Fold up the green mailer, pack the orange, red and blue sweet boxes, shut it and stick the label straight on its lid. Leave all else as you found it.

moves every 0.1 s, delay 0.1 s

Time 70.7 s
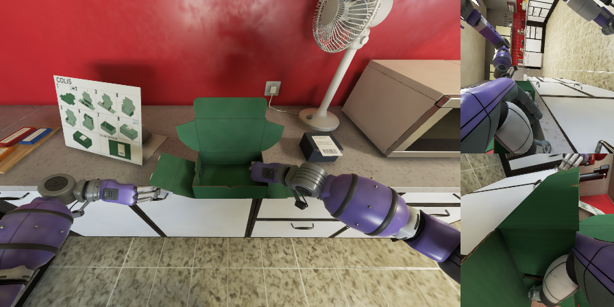C546 R529619342507568573400502507000t512533625i520545624m504548623r487548621e606574260 L433617321548562562414521546035t515478624i521428626m504428625r487428622e402589235 E500546

L515478505498506492500
L517480505497502493500r500499499
L518482505496498494500
L519484507495494496500e502502497
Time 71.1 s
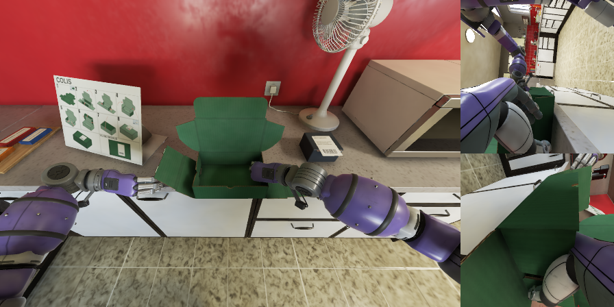C546 R529619342507568573400502507000t512533625i520545624m504548623r487548621e606574260 L440608323556559557418531548035t515478624i521428626m504428625r488428621e403590239 E500546

L518487508495490498500
L514490507496490499500
L509493505497493499500
L505496503r500500501
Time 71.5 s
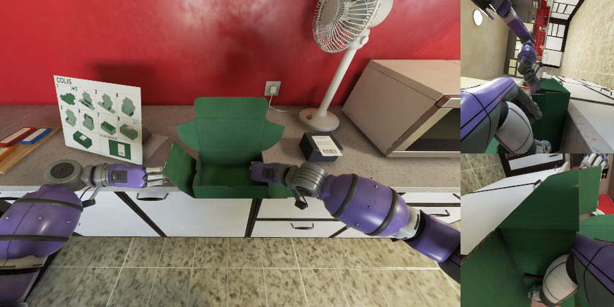C546 R529619342507568573400502507000t512533625i520545624m504548623r487548621e606574260 L445604325550562560413536535035t515478624i521428626m504428625r488427621e404590237 E500546

L502499502499499500500
hold
L501501501m499500500
L502500502
L506497505496500500500
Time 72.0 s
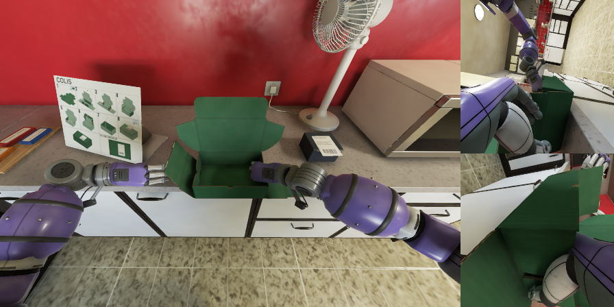C546 R529619342507568573400502507000t512533625i520545624m504548623r487548621e606574260 L446603326550562560413536534035t515478624i521428626m504428625r488427622e404590237 E500546

L512493510492500500500
L519488517487499500500
L524485521484499500500
L528484524483500500500
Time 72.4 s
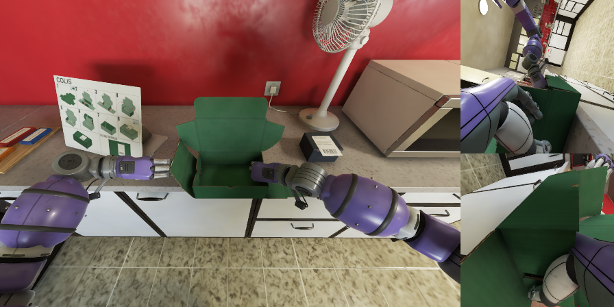C546 R529619342507568573400502507000t512533625i520545624m504548623r487548621e606574260 L451600329550568553413540530035t515478624i521428626m504428625r488427622e404589243 E500546

L530487524485500500500
L534495519490500500500m500499501
L535505512495500500500
L528514507498499502500
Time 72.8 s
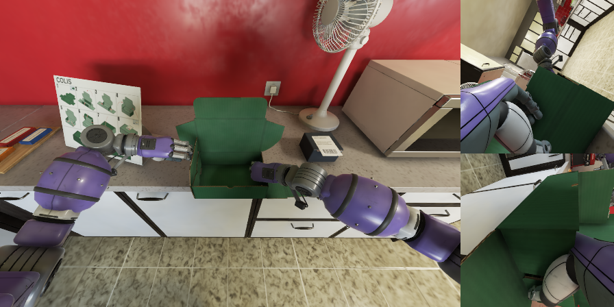C546 R529619342507568573400502507000t512533625i520545624m504548623r487548621e606574260 L464596338550578537413545521035t515478624i521428626m504429625r488427622e409586259 E500546

L521519505501498504500
L515519503502496507500i500495500m500500499
L510516502502495510500i501495500
L506512502501493514500i501496501
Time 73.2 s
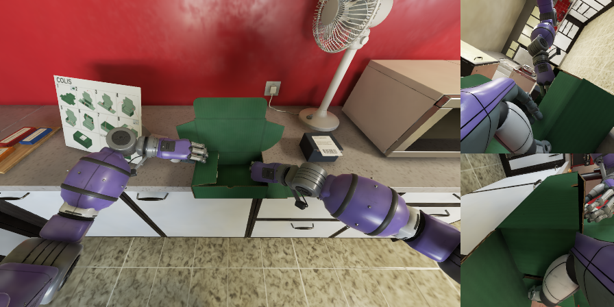C546 R529619342507568573400502507000t512533625i520545624m504548623r487548621e606574260 L473602340542582539409539517035t515478624i520429625m504428625r488427622e413589261 E500546

L505510502501492516500
L505511502502492517500t500496500i500501500m500501500r500505500
L504513502503492517500t501492499i500505499m500502500
L503516503503493515500
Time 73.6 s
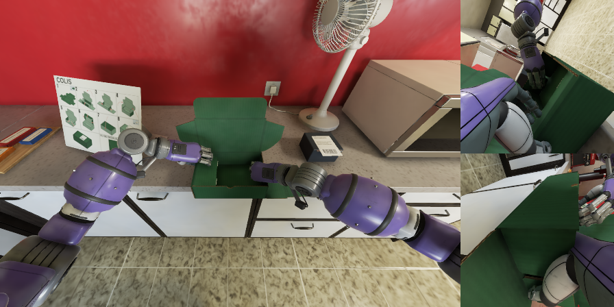C546 R529619342507568573400502507000t512533625i520545624m504548623r487548621e606574260 L474606341521588543402520508038t515479624i521425626m504428625r488429622e412588261 E500546

L503520503502495512500t501492499
L503523501t501492499i500503500m500501500
L501523500t501494499i500502500
L500516500t502495499i500500501
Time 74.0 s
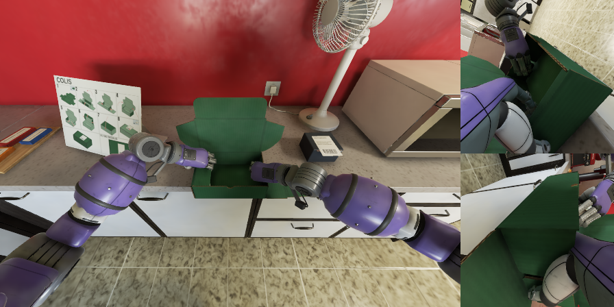C546 R529619342507568573400502507000t512533625i520545624m504548623r487548621e606574260 L474613342503588547400503500033t514477624i521428625m504430625r488432622e413588261 E500546

L501508500t502497499i500499500m500499500
Lt502498500
hold
hold
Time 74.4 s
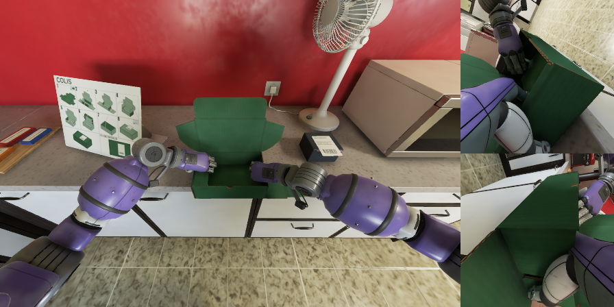C546 R529619342507568573400502507000t512533625i520545624m504548623r487548621e606574260 L475616341503588547400503500035t514479624i521427625m504429625r488432622e413589260 E500546

L499503501500501498500t502492499i500502500m500501500
L498503501500503496500t503483496i500508499m501503499
L497502501500503495500t503479495i500510498m501504499
L497501500500503494500t503480495i500510498m500505499r500501500
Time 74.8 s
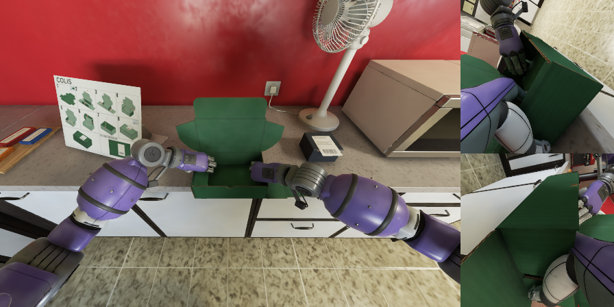C546 R529619342507568573400502507000t512533625i520545624m504548623r487548621e606574260 L474616342507588547400506503030t515475624i521429625m504431624r488432622e413589259 E500546

L498501500500503494500t503480495i500509498m500504499r500502500
L498501500500503495500t502480494m500504499r500503500
L498501500500503496500t502480494i499508498m500504499r500503500
L499502500t503481493i499508498r500503500
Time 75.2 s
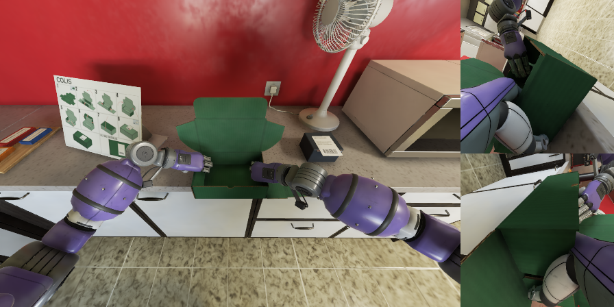C546 R529619342507568573400502507000t512533625i520545624m504548623r487548621e606574260 L472616342514587547401513506017t515468623i521436624m504436623r488434622e412589258 E500546

L500501500t503481493i500508498m500504499r500503500
L500501500499501499500t503481493i500507498
Lt503481493i500506498m500503500r500502500
L501501500t503481493i500506499m500503500r500502500
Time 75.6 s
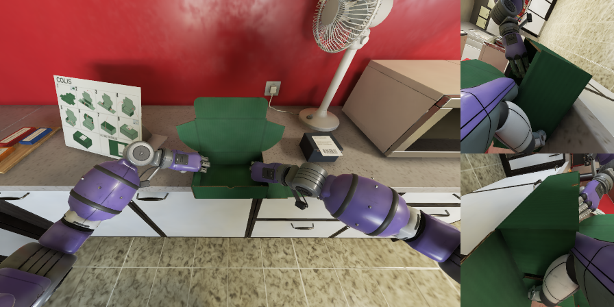C546 R529619342507568573400502507000t512533625i520545624m504548623r487548621e606574260 L471617342516587546401515507006t515462621i521442623m504440622r488438622e411589258 E500546

Lt504479492i500508498m500504499r500503500
Lt504478491i499510497m500506498
Lt504477490i499511496m500507498r500503500
L502501500r500505498
Lr500506498
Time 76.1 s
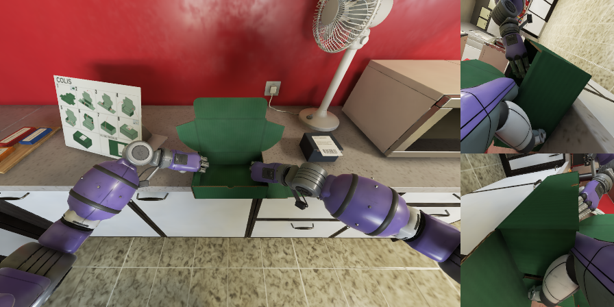C546 R529619342507568573400502507000t512533625i520545624m504548623r487548621e606574260 L471617342517587546401515508004t515461622i520442624m504442624r487442622e411589258 E500546

Lm501507497
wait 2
L502501500503499501500t503480492i500508498m500506498
L502502500505498503500t503483493i500506498m500505497
L502503499508497504500t502484494i500505498r501504499
L502504499510496506500t502486495i500504499m500504498r501503499
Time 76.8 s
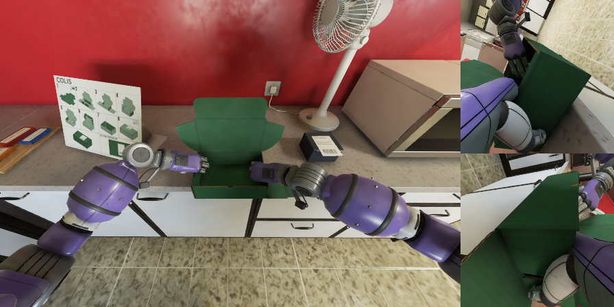C546 R529619342507568573400502507000t512533625i520545624m504548623r487548621e606574260 L471617342513585551401512506004t515462623i521443624m504442623r487442622e411589256 E500546

L503504499512495507500t502487495i500503499
L503505499513495506500
L502508499512497504500t502488496i500502499
L502511499511498503500
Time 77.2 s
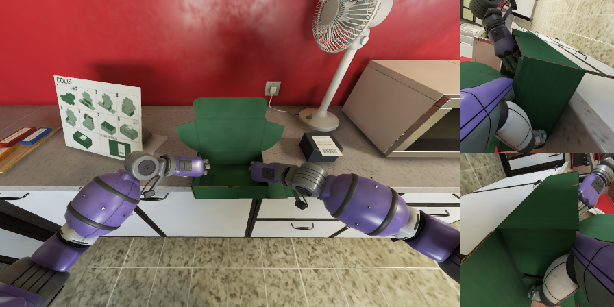C546 R529619342507568573400502507000t512533625i520545624m504548623r487548621e606574260 L471617342502576565400502500005t516463623i521443624m504443623r488442622e410592250 E500546

L501515498510499502500i500504499m500501500
L500518498509501501500
L499519498
hold
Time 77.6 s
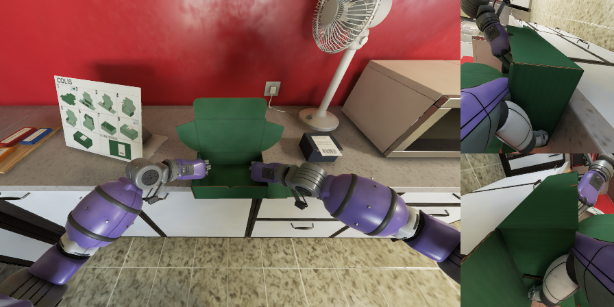C546 R529619343507567574400502507000t512533625i520545624m504548623r487548621e606575261 L471617342499571570400501498006t517464623i521444624m504443624r488443622e411593248 E500546

L499519499507502501500
hold
hold
L499511499505503500500t500489497i500502499r500501499
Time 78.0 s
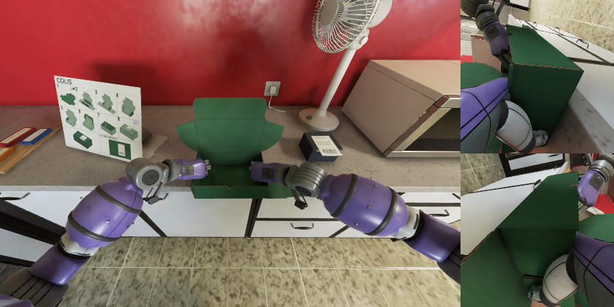C546 R529619343507568573400502507000t512533625i520545624m504548623r487548621e606574261 L471617342498572570400500497006t516464623i521444624m504443624r488443622e411593248 E500546

L500504499503503501500t500496499i500501500r500501500
L501501501499502501500t501501500i500499500m500499500r500499500
L502501503493501501500t501501500
L503501504489500501500t501502500i500498500m500498500r500498500
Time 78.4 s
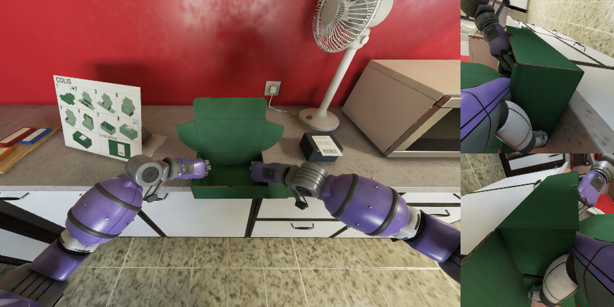C546 R529619342507568573400502507000t512533625i520545624m504548623r487548621e606574260 L471616341498576565400499499008t516466624i521442624m504442624r488443622e411592252 E500546

L503500504486499501500t500502500i500498500m500497500r500497500
L503500505485498502500t500505499i500494500m500494500r500492500
L503501505486499502500t499512500i500486501m500488501r500490500
L502504503491500501500t499515500i500482501m500487502r500486500
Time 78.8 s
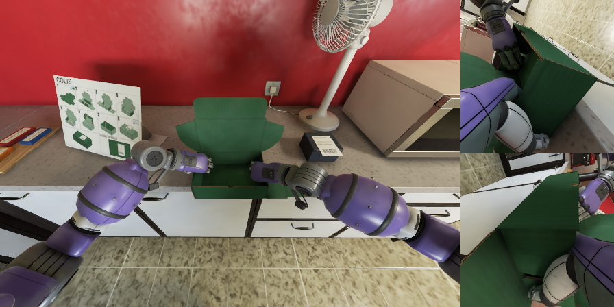C546 R529619342507568573400502507000t512533625i520545624m504548623r487548621e606574260 L472617342496587550400497497017t516470624i521438624m504438624r488438622e414590260 E500546

L501509501496500500500t499510500i499484500
L500512501t500503500i499490499m500495500r500494500
L499513501i500497500
L499512501m500499500
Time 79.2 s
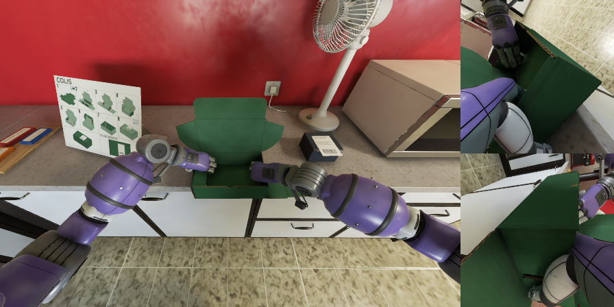C546 R529619343507568573400502507000t512533625i520545624m504548623r487548621e606574260 L473619343496590542400496498044t515483624i520423624m504425625r488425622e416589263 E500546

Li501497502
hold
Li502496503
L499510502t500498500i502496502m500503500r500503500
L504504500502501501500t500496500i502497501m500505500r500505500
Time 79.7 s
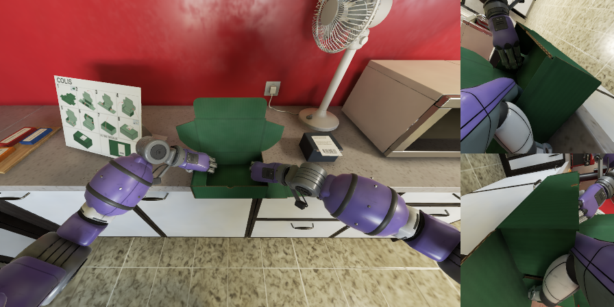C546 R529619343507568573400502507000t512533625i520545624m504548623r487548621e606574261 L473619342497590543400498498043t515482624i519425625m504424625r488425622e415589263 E500546

L507497498505502498500m500505500r500505500
L506495498504502496500t500500501m500505500r500505500
L500496500502502496500t500496499i500504500m500502499r500502500
L497499501501502497500t501489498i500507499
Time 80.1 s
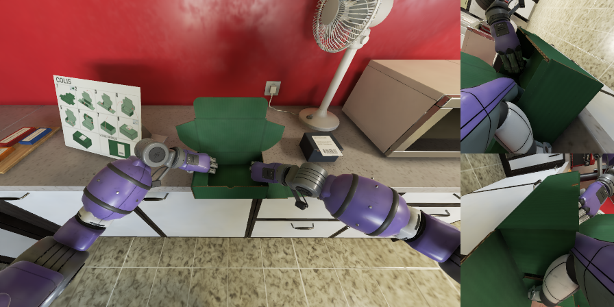C546 R529619342507568573400502507000t513533625i520545624m504548623r487548621e606574260 L475617341502588547400502500041t515481625i521422625m504429626r488430622e415590260 E500546

L496500501500502497500t501487498i500507499m500501499r500501500
L497500500500502495500i500505499m500503499
L497500500500503494500t500490498i499506499m500504499
L497500500500503495500t500489498i499506500m500504500r500502500
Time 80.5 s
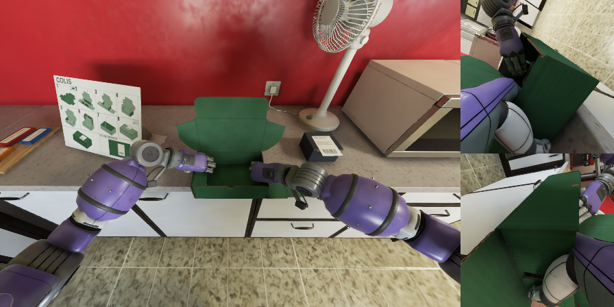C546 R529619342507568573400502507000t513533625i520545624m504548623r487547621e606574260 L474617341510588547400509504031t515475624i521428624m504431624r488432622e413590258 E500546

L497501500500502496500t501488498i500506500m500504500
L497501501500501497500t501488497i500506499m500504499r500503500
L497501501499501498500t502486497i500507499m500506499r500503500
L497501501499501499500t502487497i500507499m500506499r500503500
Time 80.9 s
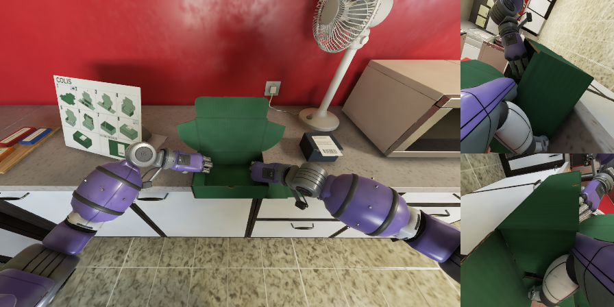C546 R529619342507568573400502507000t513533625i520545624m504548623r487547621e606574260 L472616341516587547401515507020t515469623i521434624m504435624r488435622e412590258 E500546

L498501501t502487496i500507499m500506499r500503500
L499501500t502486495i500507498m500506498r500504500
L499501500t502485495i500506498m500506498
Lt502485495i500505499r500503500
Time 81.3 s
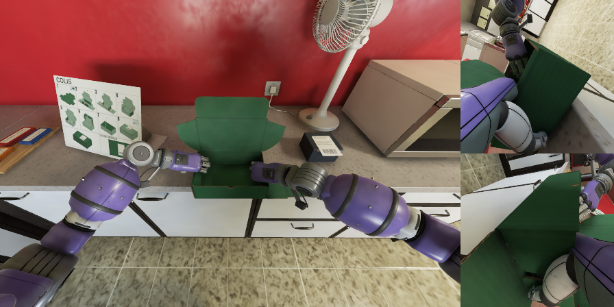C546 R529619342507568573400502507000t513533625i520545624m504548623r487547621e606574260 L471617341517587546401515507008t515464622i521441623m504441623r488439622e412589257 E500546

L500501501t502485495i500504499m500504499
Lt502483494i500505499m501505499r500502500
Lt502482493i499507498m501506498r500502500
Lt502480492i499508498m500507498r500505498
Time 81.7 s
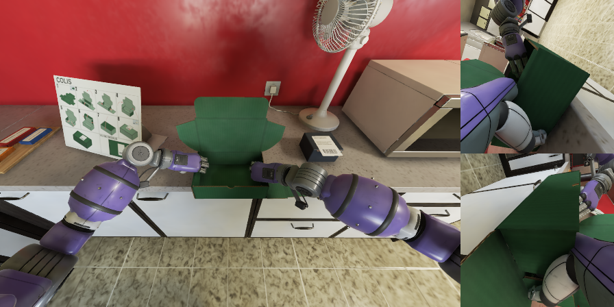C546 R529619342507568573400502507000t513533625i520545624m504548623r487547621e606574260 L471617341517587546401515507005t515462622i521442624m504442624r488441622e412589258 E500546

Lt502479491i499509497m500508497
Lt502480492
Lt503477490i500510497m501509497
Lt503475489i500510496m501509496r501504498
L501502501500498503500t503474489i500511496m500510496
L502503500500497506500
L502504500500496507500
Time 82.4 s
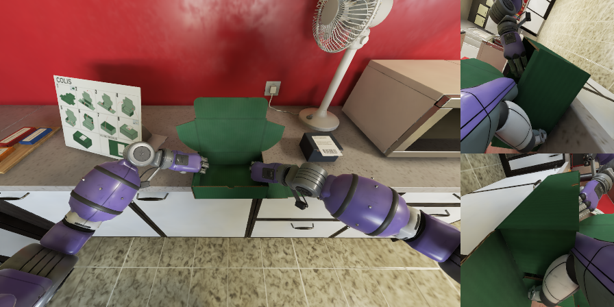C546 R529619342507568573400502507000t513533625i520545624m504548623r487548621e606574260 L471617341513588546401512506004t515462623i521443624m504443625r488442621e412589258 E500546

L502505500500496507500
L502505500500496508500
L502506501500495508500
L502508500499495508500
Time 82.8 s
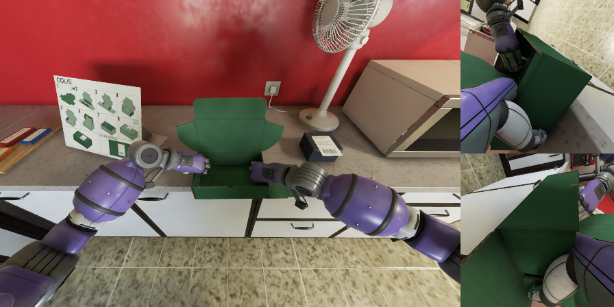C546 R529619342507568573400502507000t512533625i520545624m504548623r487548621e606574260 L471618341501588548400501500003t515462623i521444624m503444624r488443621e412589259 E500546

L502509500499496507500
L501509501499498505500t504473487i499509496r500502500
hold
hold
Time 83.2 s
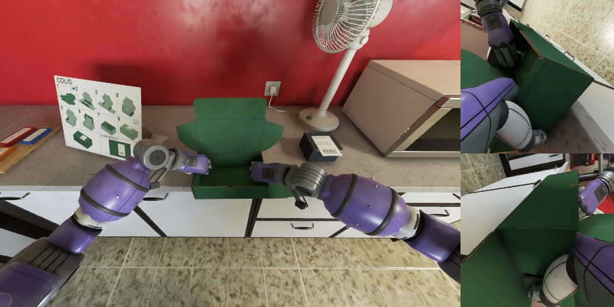C546 R529619343507568573400502507000t512533625i520545624m504548623r487548621e606574260 L471618341492587548400493495003t514463624i521445623m503445624r488444621e413589260 E500546

L500504501498500500500t503478491i500506498m501506497
L500501501497500499500t501492498i500502500m500502500r500501500
L502500502496501499500t500501500i500499500m500499500r500499500
L503500503497501499500t500501500m500499500r500498500
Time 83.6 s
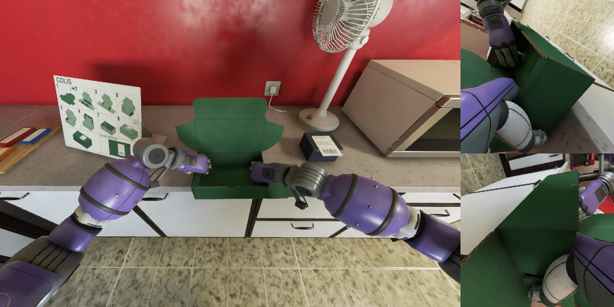C546 R529619342507568573400502507000t512533625i520545624m504548623r487548621e606574260 L471618341493589545400494496006t515465624i521444624m503444624r488444621e414589261 E500546

L504499504497500499500t500501500i500498500m500498500r500497500
L504499505497500499500t500500499i500497500m500497500r500497500
L503503504t499504499i500493500m500493500r500493500
L501508502t499509499i500485501m500487500r500490500
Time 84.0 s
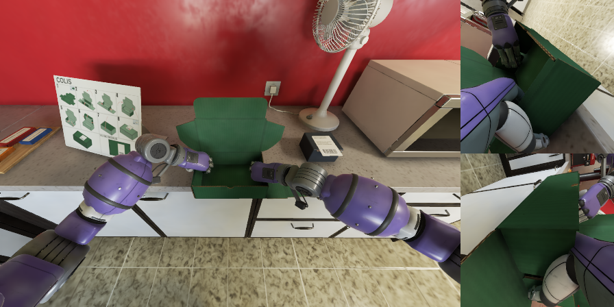C546 R529619342507568573400502507000t513533625i520545624m504548623r487548621e606574260 L473618342494591542400495497017t515471624i521439624m503440624r488439621e415588263 E500546

L500511501t499514499i500478501m500484501r500489500
L500511501t500511500i500479501m500489501r500489500
L500511500t501504501i501477502
Li501476502m501499500
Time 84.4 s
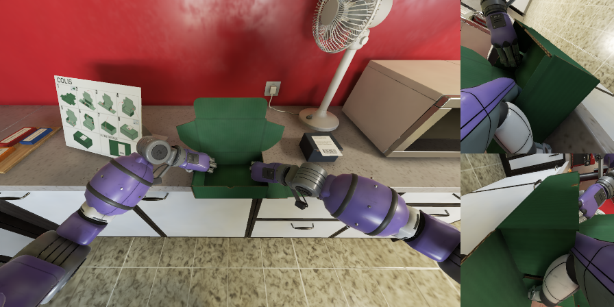C546 R529619343507568573400502508000t513533625i520545624m504548623r487548621e606574261 L473619343495590543400496497040t515484624i520432622m503425625r488425621e415589263 E500546

Li502475502
Lt500499500i503474502
Li503475502
Li503475502
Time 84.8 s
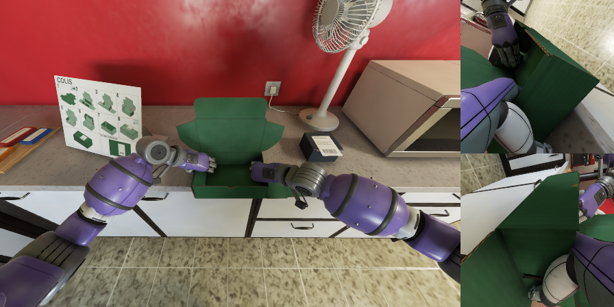C546 R529619343507568573400502508000t513533625i520545624m504548623r487548621e606574261 L473619343496590543400497497042t515482625i519425623m504425625r488424621e415589263 E500546

Li504476501
R503511500 Li504477500
R503507500 Li505479500
R502504501
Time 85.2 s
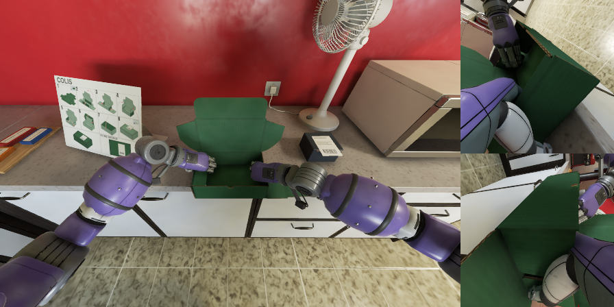C546 R530619342507568573400502508000t513533625i520545624m504548623r487548621e606574260 L473618343496590543400497497045t515482625i519421625m504424625r488424621e415589263 E500546

R502500501 Li506481500m500501501
R502499501
Li506483499m499502500
Li506484499
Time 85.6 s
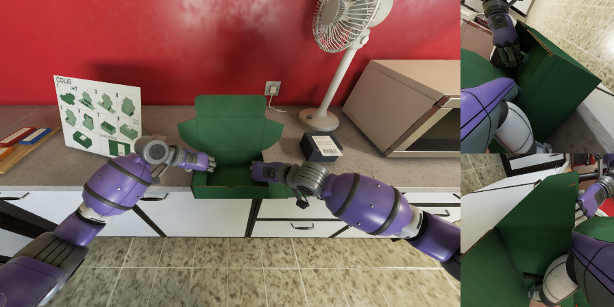C546 R530618342507568573400503507000t513533625i520546624m504548624r487549622e607574260 L472618343497590543400498497046t515482625i520419626m504424626r488424621e415589262 E500546

hold
Lt500499500i505487500
L505508497500501501500t500495500i501501501r500504500
Rr501497499 L510500496503503498500i501504500m501501500e504506494
L509497496504503497500t500495500i500505500r500504500
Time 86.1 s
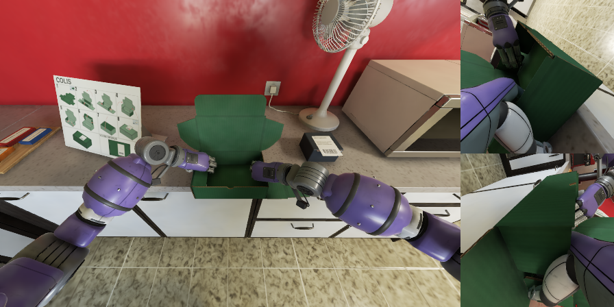C546 R530618342507568573400503507000t513533625i520546624m504548624r487549622e607573260 L474618342498590545400499498041t515479625i521421626m503425625r488427621e415589262 E500546

L502496498502502497500t500501500i500507500r500504500
L497498500500502497500t500497499i500502499r500501500
L496500500500502497500t501484496i500507498m500504499
L495501500500503496500t502473492i499513497m500508498
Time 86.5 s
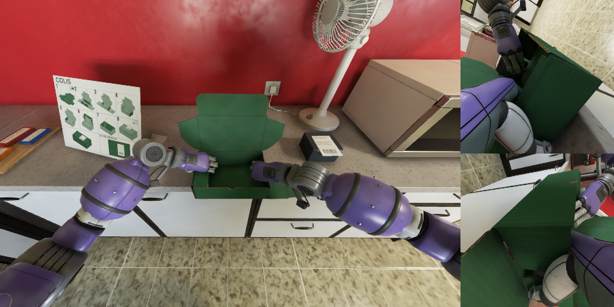C546 R530618342507568573400503507000t513533625i520546624m504548624r488548622e607573260 L475616341505588547400505502036t516477624i521425625m504426625r488430621e414590259 E500546

L496501499500503494500t502470490i499517496m500509497
L497501499500503494500t501479492m500505498
L497501499500503495500t501481493i500512497m500506499r500505500
L497500500500502496500t501480493i500508499m500505500
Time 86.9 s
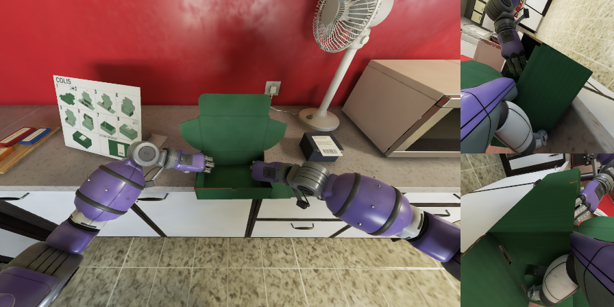C546 R530618342507568573400503508000t513533625i520547624m504548623r488546621e607573260 L473616341514587547401513506008t517460620i520440622m504435623r488431621e413590258 E500546

Rt502517495i500493497 L497501500500502497500i500507499m500505500r500505500
L497501500t500484493i500509497m500505499r500505500
L497501500t500483493i500512496m500506499r500505500
L497501500
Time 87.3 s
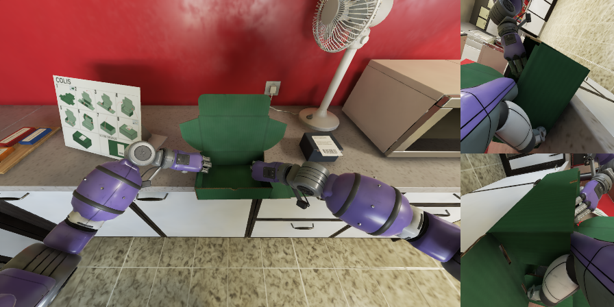C546 R530618342507568573400502508000t513533625i521546624m504548623r488546621e607574260 L472617341517587546401515507004t517459621i521440623m504439623r488438621e412590258 E500546

L497501500t500482492i499512496m500506498r500502500
Lt500481492i499513496m500507498r500504499
hold
L499500500m500508497
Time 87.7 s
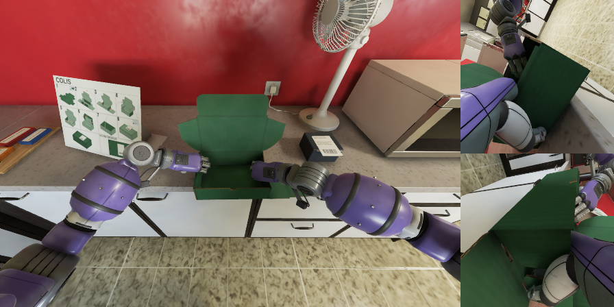C546 R530618342507568573400503507000t513533625i521546624m504548623r488547621e607574260 L471617341517587546401515508004t517459622i521440624m504440624r487439621e412590257 E500546

Lt500479491i499514495r501504499
L499502500500499502500
L500503500500497505500m501509496
L501504500500496507500
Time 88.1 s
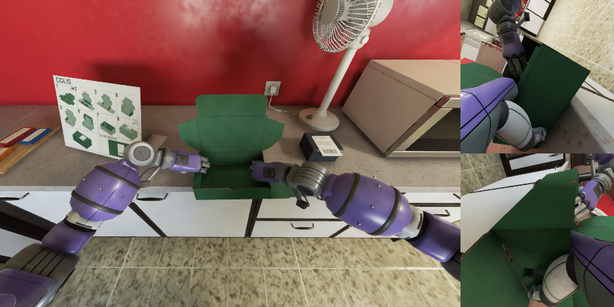C546 R530618342507568573400503507000t513533625i521545624m504548623r488547621e607574260 L471617341514587546401512507004t516459622i521440624m504440624r488439622e412590257 E500546

L502504499500496507500
L502506499500496507500
L502507499500496508500
L501509499499496508500
